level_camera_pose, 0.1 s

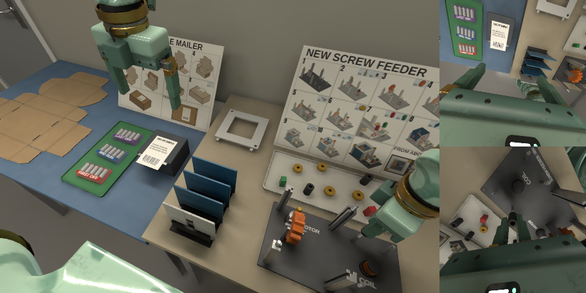R 309 432 153, 0 100 0, -79 0 -61, 19. L -138 249 344, 0 100 0, 92 0 -39, 110. Base. Camera 1384, 0 76 65, 100 0 0
R577608288500600500421500439019 L466562336500600500592500461110 B500500500

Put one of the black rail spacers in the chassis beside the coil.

R577608288500600500421500439000
